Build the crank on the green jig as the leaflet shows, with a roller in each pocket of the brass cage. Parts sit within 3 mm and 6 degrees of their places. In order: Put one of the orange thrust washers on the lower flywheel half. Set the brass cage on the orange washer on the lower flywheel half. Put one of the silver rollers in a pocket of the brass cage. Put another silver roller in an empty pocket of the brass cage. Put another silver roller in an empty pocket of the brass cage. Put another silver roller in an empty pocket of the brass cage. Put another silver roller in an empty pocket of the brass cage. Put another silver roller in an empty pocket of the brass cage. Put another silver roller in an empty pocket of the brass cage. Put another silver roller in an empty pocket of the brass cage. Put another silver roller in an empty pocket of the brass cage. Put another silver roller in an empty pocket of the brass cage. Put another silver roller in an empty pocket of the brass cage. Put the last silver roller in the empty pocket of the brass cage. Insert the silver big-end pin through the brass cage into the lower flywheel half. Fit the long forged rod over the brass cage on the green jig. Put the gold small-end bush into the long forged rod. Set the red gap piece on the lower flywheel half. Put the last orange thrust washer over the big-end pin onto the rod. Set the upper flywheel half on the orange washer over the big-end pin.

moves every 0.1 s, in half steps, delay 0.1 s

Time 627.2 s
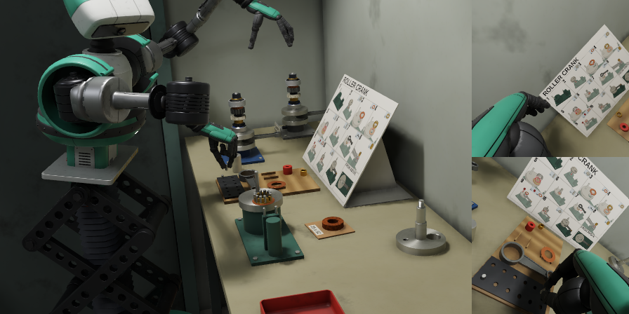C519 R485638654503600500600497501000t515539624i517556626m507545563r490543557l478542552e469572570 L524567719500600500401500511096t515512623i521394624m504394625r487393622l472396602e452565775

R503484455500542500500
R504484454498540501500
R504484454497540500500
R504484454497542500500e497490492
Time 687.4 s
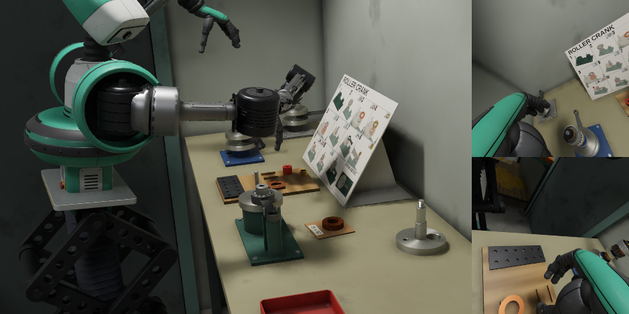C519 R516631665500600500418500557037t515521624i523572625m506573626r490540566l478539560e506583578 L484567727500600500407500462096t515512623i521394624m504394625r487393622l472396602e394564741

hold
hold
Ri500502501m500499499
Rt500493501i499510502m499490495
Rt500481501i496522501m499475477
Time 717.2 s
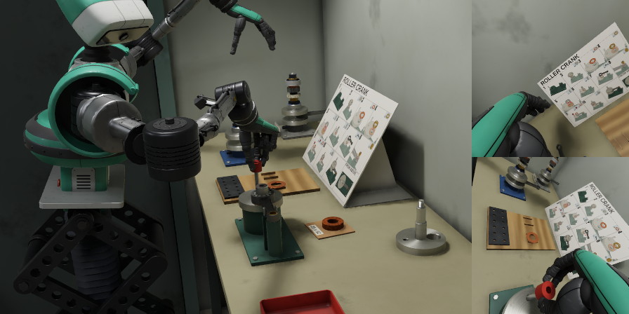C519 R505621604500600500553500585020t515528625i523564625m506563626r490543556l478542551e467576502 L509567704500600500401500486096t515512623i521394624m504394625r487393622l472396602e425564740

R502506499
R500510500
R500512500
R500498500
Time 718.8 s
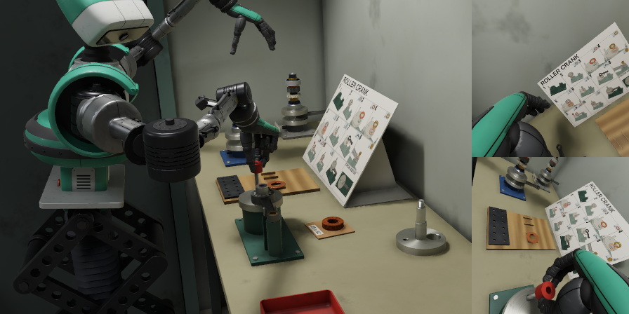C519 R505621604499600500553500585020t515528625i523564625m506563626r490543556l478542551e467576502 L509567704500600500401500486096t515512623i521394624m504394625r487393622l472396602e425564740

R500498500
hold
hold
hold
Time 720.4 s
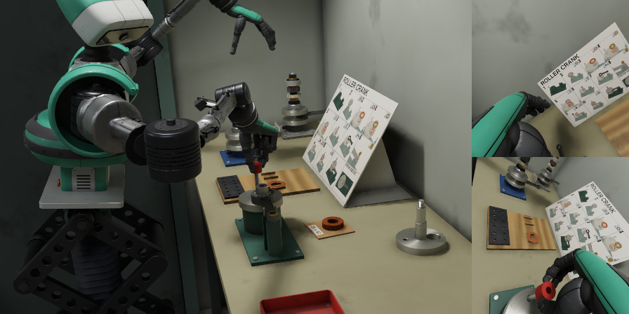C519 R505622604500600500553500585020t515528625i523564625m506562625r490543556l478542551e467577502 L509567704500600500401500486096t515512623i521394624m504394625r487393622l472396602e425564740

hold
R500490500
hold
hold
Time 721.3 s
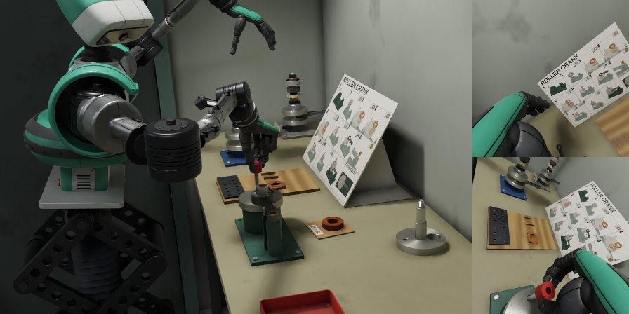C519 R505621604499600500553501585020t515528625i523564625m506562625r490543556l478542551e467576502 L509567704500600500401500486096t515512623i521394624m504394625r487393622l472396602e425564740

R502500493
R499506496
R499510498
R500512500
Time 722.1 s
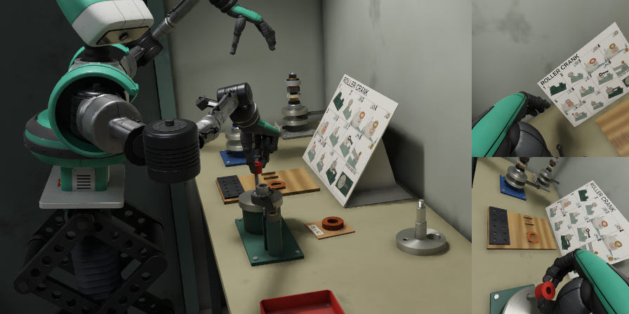C519 R505622603499600500553500585020t515528625i523564625m506562625r490543556l478542551e467577502 L509567704500600500401500486096t515512623i521394624m504394625r487393622l472396602e425564740

hold
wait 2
R500498500496500498500
R500496500
R499496506498500497500
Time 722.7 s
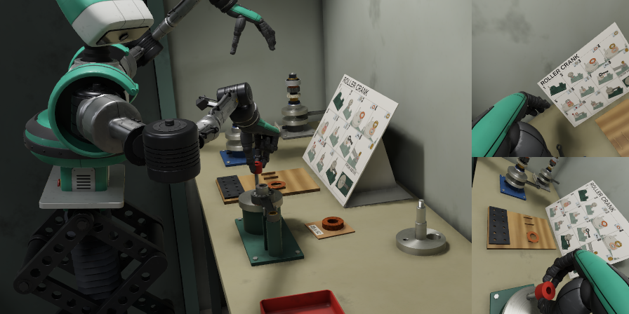C519 R505621603499600499553501585020t515528625i523564625m506562625r490543556l478542551e467577502 L509567704500600500401500486096t515512623i521394624m504394625r487393622l472396602e425564740

R499500508
R499504508
R500508503
R500498500
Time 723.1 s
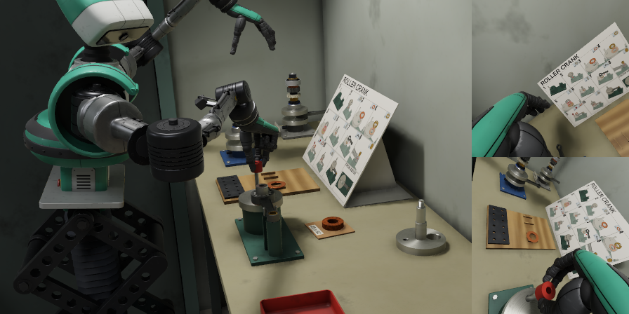C519 R505622604501600498553501585020t515527625i523563625m506562625r490543556l478542551e468577503 L509567704500600500401500486096t515512623i521394624m504394625r487393622l472396602e425564740

Rt502512497i500497499
hold
hold
hold
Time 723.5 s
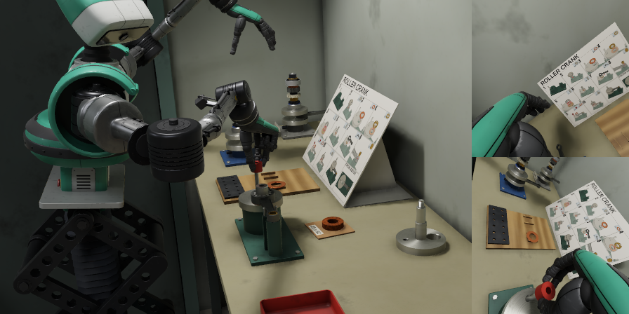C519 R505621604500600498553501585020t516527625i524563625m506562625r490543556l478542551e468577503 L509567704500600500401500486096t515512623i521394624m504394625r487393622l472396602e425564740

hold
hold
R501498502502500503500
R502496499
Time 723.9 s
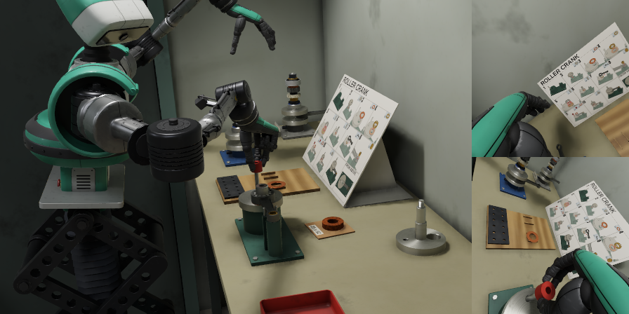C519 R505621604500600498553501585020t516527625i524564625m506562625r490543556l478542551e468577503 L509567704500600500401500486096t515512623i521394624m504394625r487393622l472396602e425564740

R502496496502500503500t499512497
R502500493
R501506494
R500510497
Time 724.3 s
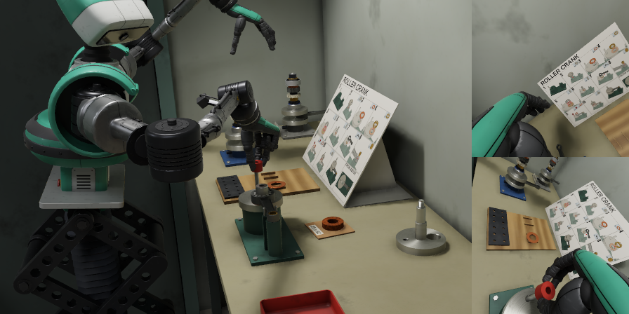C519 R506621603498600500553501585020t516527625i524564625m506562625r490543556l478542551e467577502 L509567704500600500401500486096t515512623i521394624m504394625r487393622l472396602e425564740

R500512500
R500512500
R500494500
hold
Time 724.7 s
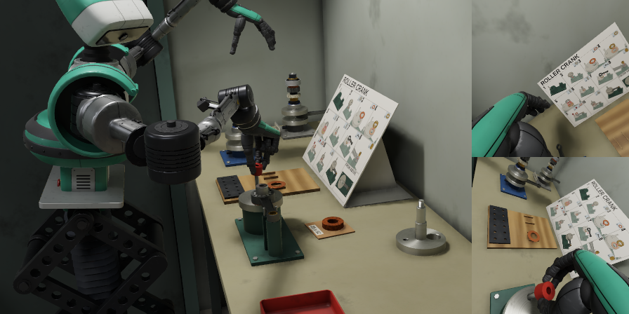C519 R505623603498600500553501585020t516527625i524564625m506562625r490543556l478542551e467577502 L509567704500600500401500486096t515512623i521394624m504394625r487393622l472396602e425564740

hold
hold
hold
hold
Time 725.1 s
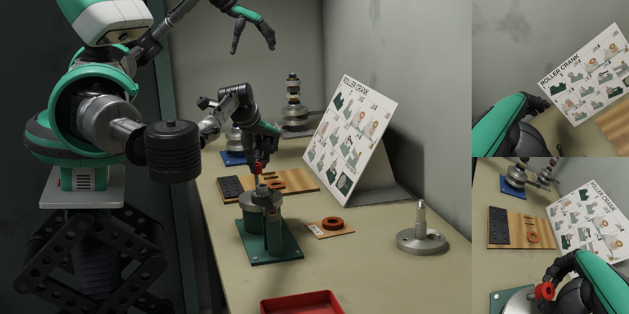C519 R505622603498600500553501585020t516527625i524564625m506562625r490543556l478542551e467577502 L509567704500600500401500486096t515512623i521394624m504394625r487393622l472396602e425564740

R502502499
R502506499
R502510499
R502512499
hold
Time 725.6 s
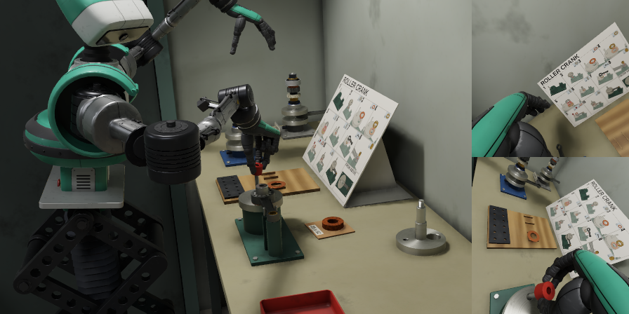C519 R506623603498600500553501585020t516527625i524564625m506562625r490543556l478542551e467578502 L509567704500600500401500486096t515512623i521394624m504394625r487393622l472396602e425564740

R502498499
hold
hold
hold
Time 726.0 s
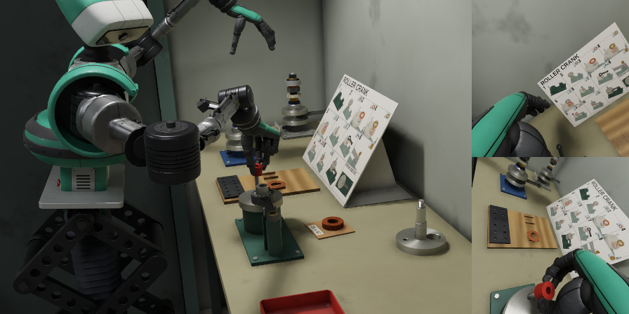C519 R506623603498600500553501585020t516527625i524564625m506562625r490543556l478542551e467578502 L509567705500600500401500486096t515512623i521394624m504394625r487393622l472396602e425564740

hold
hold
R502514499
R502530499
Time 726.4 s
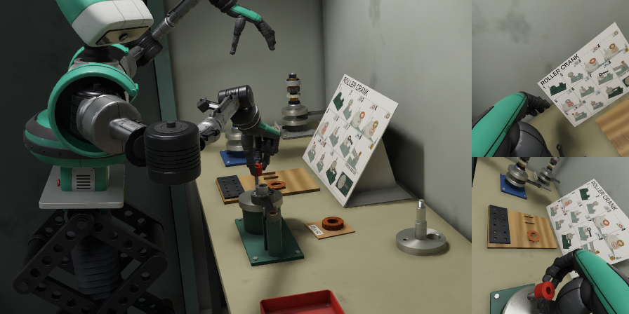C519 R506623603498600500553501585020t516527625i524564625m506562625r490543556l478542551e467578502 L509567705500600500401500486096t515512623i521394624m504394625r487393622l472396602e425564740

R502544499
R503546500
R503542498
R503534498
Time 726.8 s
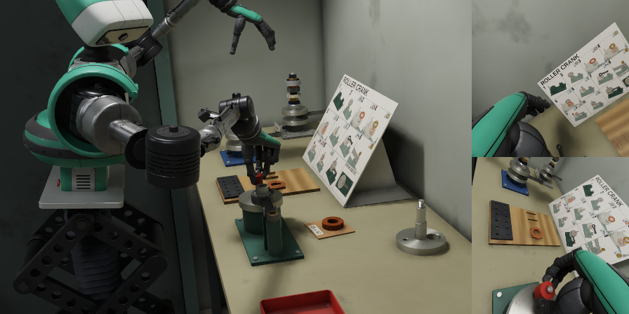C519 R505632603498600500552501585020t516527625i524564625m506561625r490543556l478542551e467581502 L509567704500600500401500486096t515512623i521394624m504394625r487393622l472396602e425564740

hold
R502508499
Rt497512497m500494497
hold
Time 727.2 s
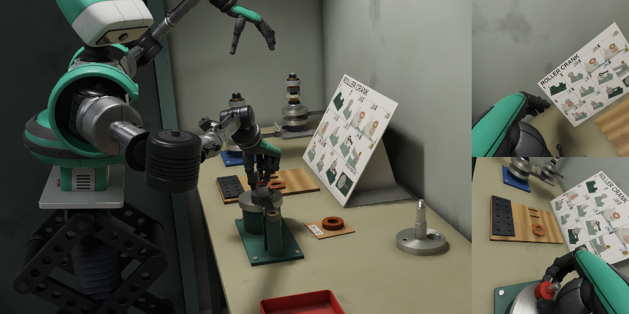C519 R505635603498600500553501585020t516527625i524564625m506561625r490543556l478542551e467582502 L509567704500600500401500486096t515512623i521394624m504394625r487393622l472396602e425564740

hold
Rt499506499i499498500m500497499
Rt501500500i500499500m500499500
Rt501499500i500501500m500501500
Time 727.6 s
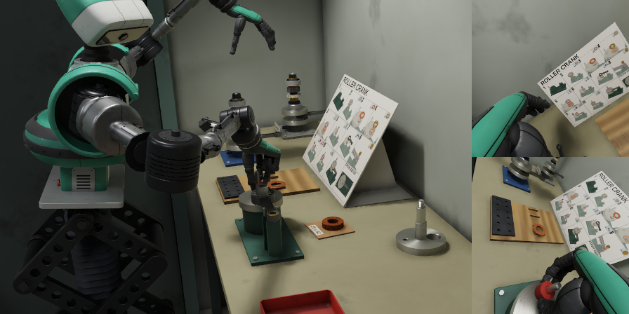C519 R505635603498600500553501585021t516527625i524564625m506562625r490543556l478542551e467582502 L509567704500600500401500486096t515512623i521394624m504394625r487393622l472396602e425564740

Rt500498500i500502500m500501500
R502500499t499498500i500503500m500502500
Rt499498500i500503500m500503500
Rt499493499i500508499m500510500r500499504l500499503
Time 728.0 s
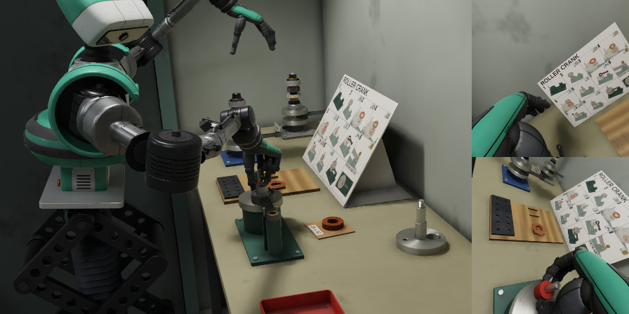C519 R506635603498600500553501585026t516524625i524567626m506563625r490543556l478542551e467582502 L509567704500600500401500486096t515512623i521394624m504394625r487393622l472396602e425564740

Rt499489499i500513500m500515500
Rt499485499i500517500m500519500r500498507l501498506
Rt500487500i500514501m500516501l500499504
Rt500492500i500508500m500510500r500500504l500500503
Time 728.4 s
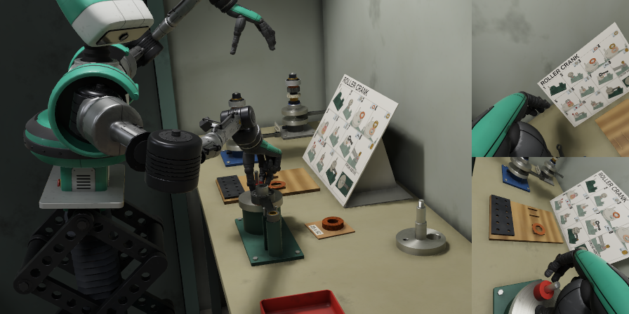C519 R506635603498600500553501585054t515512624i524582625m506581625r490541561l478540555e467582502 L509567704500600500401500486096t515512623i521394624m504394625r487393622l472396602e425564740

Rm500504500r500500502l500500502
Rr500500502
hold
Rr500500502l501500501
hold
R500488500
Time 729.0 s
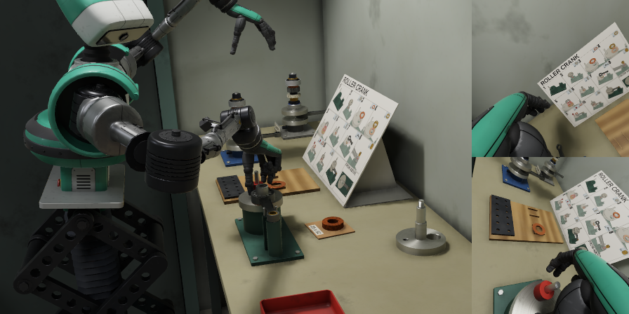C519 R506635603498600500553501585066t515506624i524587625m506587625r490541566l479540559e467582502 L509567704500600500401500486096t515512623i521394624m504394625r487393622l472396602e425564740

R500466500l500499501
R492462516500506500500r500499500
R483478546500516500500
R477504571500526500500
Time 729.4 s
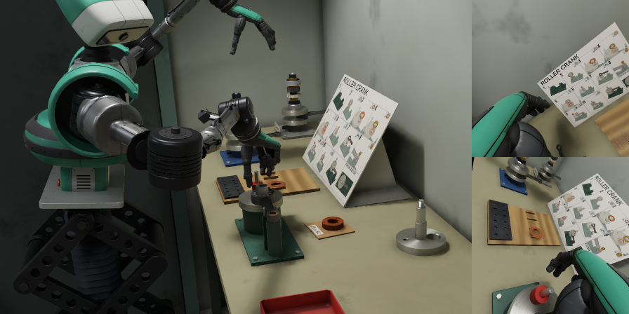C519 R504629607498600500557501582066t515506624i524587625m506587625r490540566l478539560e470581505 L509567704500600500401500486096t515512623i521394624m504394625r487393622l472396602e425564740

R481520583499532498500e568524574
R490528584499536498500e568528587
R501530583500538497500e562532596
R508532582500538497500
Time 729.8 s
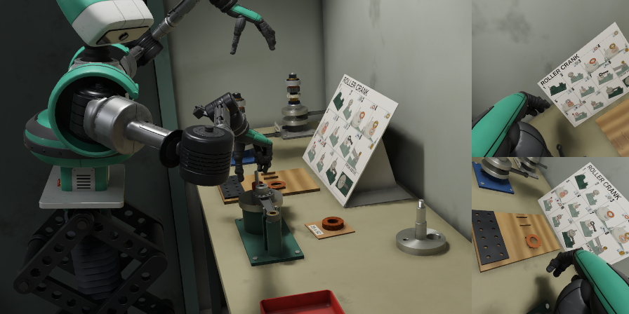C519 R502635624499600500575501567066t515506624i524587625m506587625r490540566l478539560e483587521 L509567705500600500401500486096t515512623i521394624m504394625r487393622l472396602e425564740

R517532580500536497500
R525532577500536497500
R531536575500538497500
R537536573500538497500
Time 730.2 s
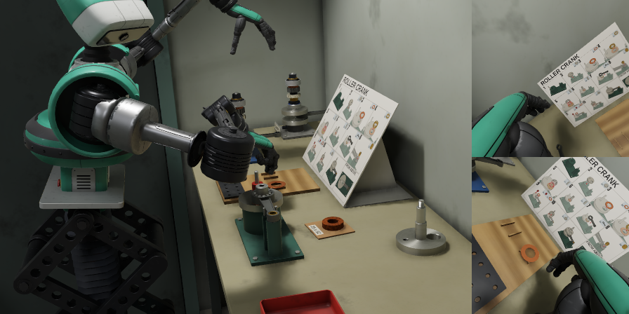C519 R507641640500600500589500545066t515506624i524587625m506587625r490540566l478539560e490594542 L509567704500600500401500486096t515512623i521394624m504394625r487393622l472396602e425564740

R540534570500538497500e509520599
R543534565500536497500e503516594
R545536561500536497500e496516589
R539536550502528499500e491516573
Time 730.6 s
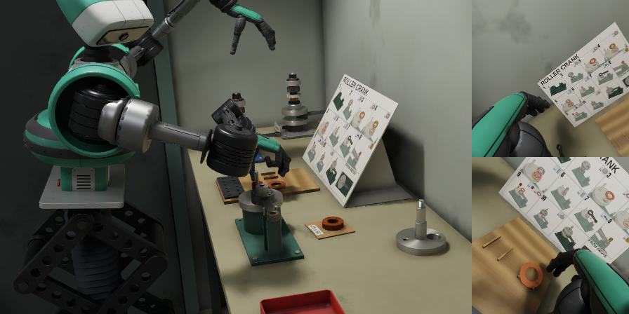C519 R515649653501600499598499521066t515506624i524587625m506587625r490540566l478539560e491598562 L509567704500600500401500486096t515512623i521394624m504394625r487393622l472396602e425564740

R531532537502516499500e493510549
R519522521
R508512507
hold
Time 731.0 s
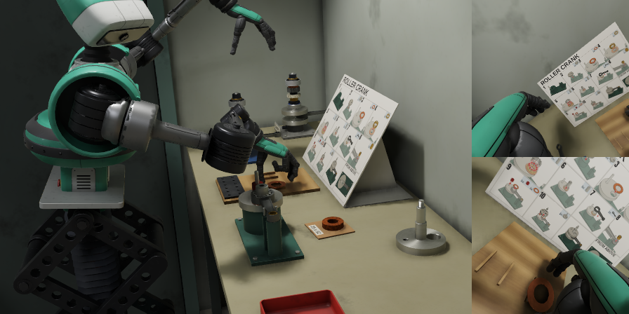C519 R520653659501600500599499514066t515506624i524587625m506587625r490540566l478539560e490599569 L509567705500600500401500486096t515512623i521394624m504394625r487393622l472396602e425564740

hold
hold
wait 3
R500502500
R498506501
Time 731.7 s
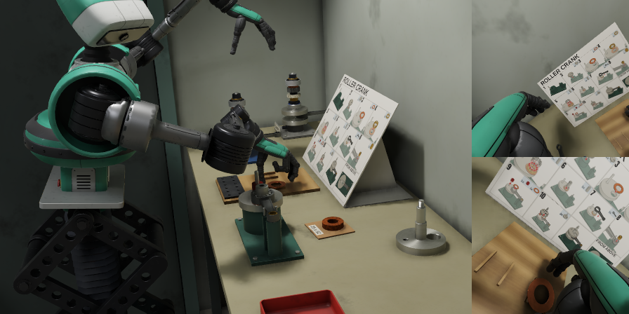C519 R520654659502600500599498514066t515506624i524587625m506587625r490540566l478539560e490600569 L509567704500600500401500486096t515512623i521394624m504394625r487393622l472396602e425564740

R498510501
R497510500
R499512498
R500512500
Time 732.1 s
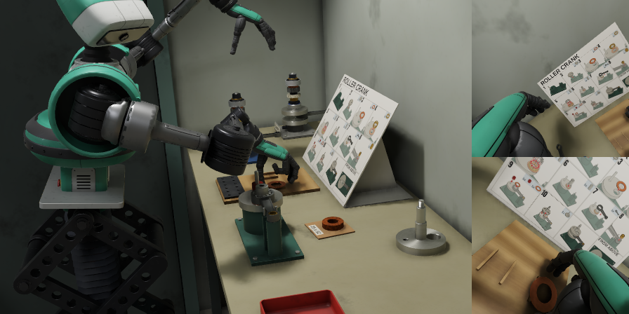C519 R519656659502600500599498514066t515506624i524587625m506587625r490540566l478539560e489601569 L509567704500600500401500486096t515512623i521394624m504394625r487393622l472396602e425564740

R500512500
R500510500
R500500500
hold
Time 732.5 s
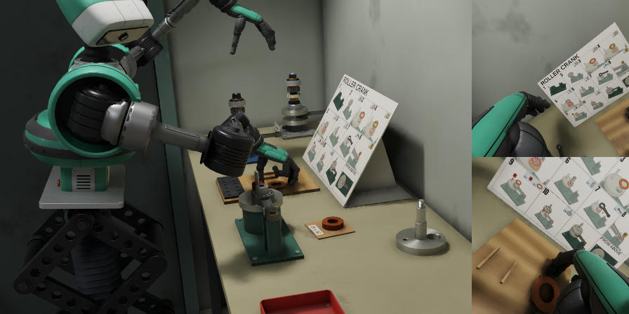C519 R520657659501600500599499514066t515506624i524587625m506587625r490540566l478539560e489601570 L509567704500600500401500486096t515512623i521394624m504394625r487393622l472396602e425564740

hold
hold
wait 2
R499498498
R496498498
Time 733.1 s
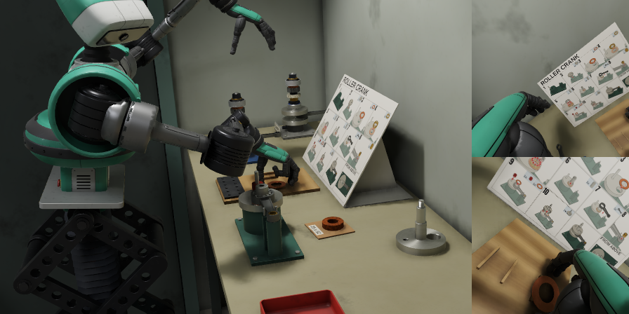C519 R520657659501600500599499514066t515506624i524587625m506587625r490540566l478539560e489601570 L509567704500600500401500486096t515512623i521394624m504394625r487393622l472396602e425564740

hold
hold
hold
Rt500506500i500495500m500495500
hold
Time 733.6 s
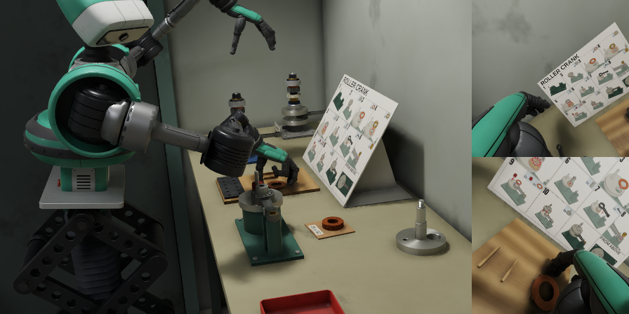C519 R519657659502600500599498514064t515507624i524586625m506586625r490540566l478539560e489601569 L509567704500600500401500486096t515512623i521394624m504394625r487393622l472396602e425564740

Ri500495500m500495500
Rt500504500i500495500m500495500
Rt500504500i500495500m500495500
Rt500504500i500495500m500495500
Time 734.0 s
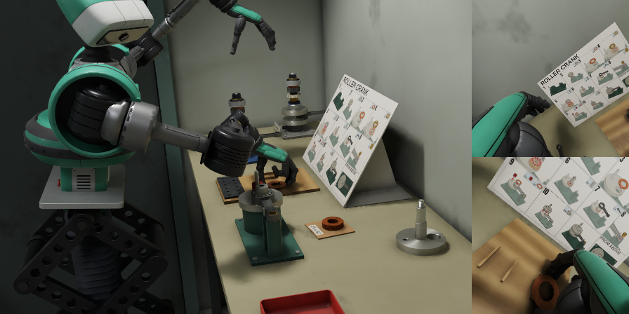C519 R519657659502600500599498514051t515513624i524579625m506580625r490540566l478539560e489601569 L509567704500600500401500486096t515512623i521394624m504394625r487393622l472396602e425564740

Rt500504500i500495500m500495500
Rt500502500i500499500m500499500
Rt500507499i499498499m500498499r500501498l501501498
Rt500508499r500500497
Rt500509499i499496499m500496499l501500497
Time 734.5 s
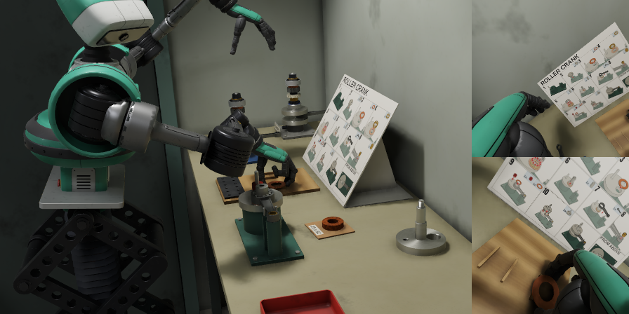C519 R519657659502600500599498514049t515514624i524578625m506578625r490540565l479539559e489601569 L509567704500600500401500486096t515512623i521394624m504394625r487393622l472396602e425564740

Rt501507500r500500497l500500497
Rr500500497
Ri500496500r500500497l500500498
Rr500500497l501501498
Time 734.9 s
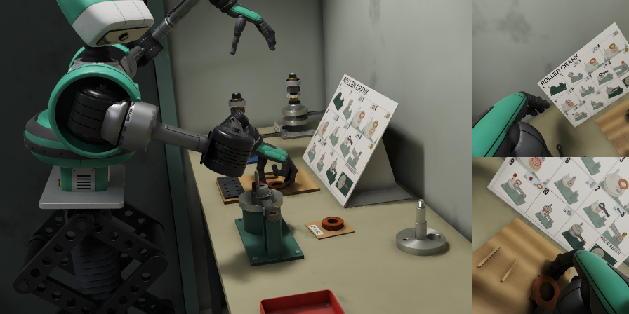C519 R519657659502600500599498514048t515515625i524577625m506578625r490540562l479540555e489601569 L509567704500600500401500486096t515512623i521394624m504394625r487393622l472396602e425564740

R499498498
R499484496
R499466488500498500500t500508499r500501498l500501498
R495450468500490500500
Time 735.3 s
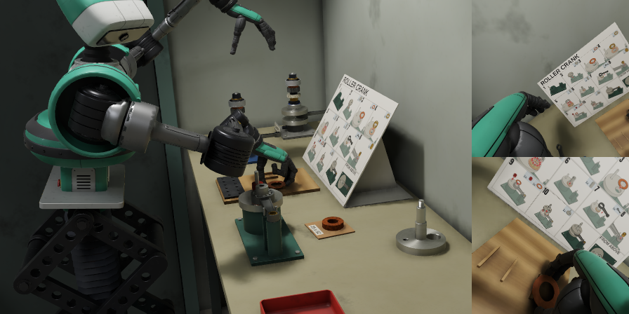C519 R519655658502600500599498514048t515514625i524577625m506578625r490540559l479540554e490600568 L509567705500600500401500486096t515512623i521394624m504394625r487393622l472396602e425564740

R492440448500480500500
R489434430500474500500
R486430420500470500500t500507499r500502499e504462395
R486432414500468500500e497458388
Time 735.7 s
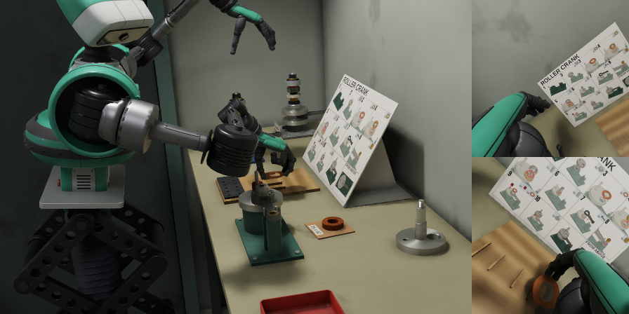C519 R517643647502600500596498528048t515515624i524577625m506578625r490541558l479541552e492595551 L509567704500600500401500486096t515512623i521394624m504394625r487393622l472396602e425564740

R485434413500466500500e487458386
R484438411500466503500e474462386
R484438408500466503500e463462387
R485442405498466501500e451462389
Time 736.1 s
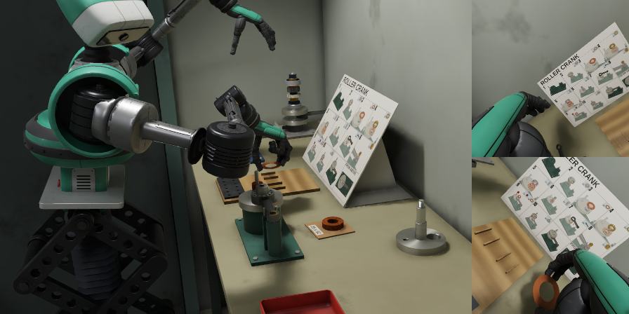C519 R514630630502600501587498549048t515515624i524577625m506578625r490543557l479541552e487587528 L509567705500600500401500486096t515512623i521394624m504394625r487393622l472396602e425564740

R483448404498466501500e439462390
R484452401501468502500
R484458398501468502500
R483474397498468501500
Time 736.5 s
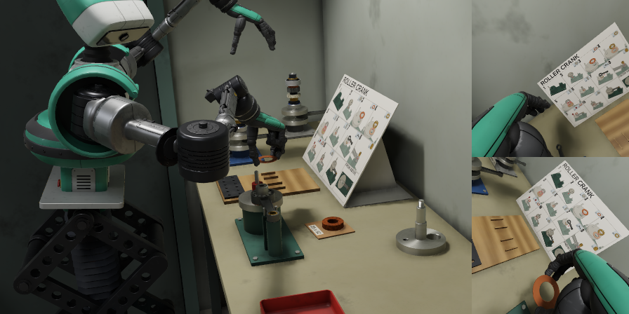C519 R511620610502600502574498567048t515515624i524577625m506578625r490543557l479541552e472580507 L509567704500600500401500486096t515512623i521394624m504394625r487393622l472396602e425564740

R484492398498466501500
R486522414501468502500
R490546435501474502500
R494554464500484503500
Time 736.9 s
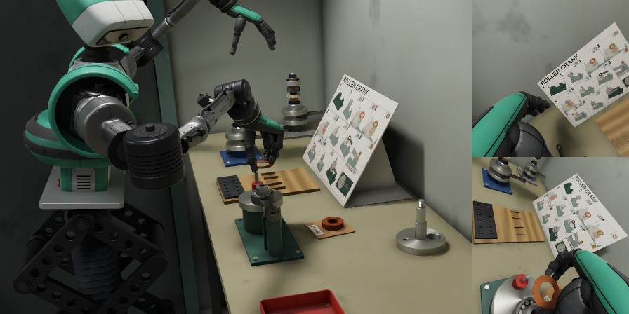C519 R508620591502600502557498582048t515515624i524577625m506578625r490543557l479541552e454576494 L509567704500600500401500486096t515512623i521394624m504394625r487393622l472396602e425564740

R499546483
R499526496500498500500
R499510498
hold
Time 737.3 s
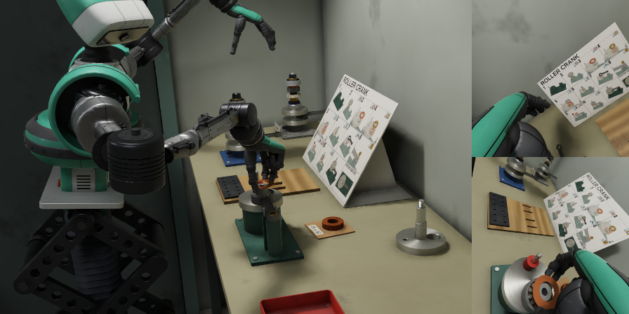C519 R507628588501600501553498585048t515515624i524577625m506578625r490543557l479541552e452577493 L510567705500600500401500486096t515512623i521394624m504394625r487393622l472396602e425564740

hold
hold
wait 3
R501500502
R501502502
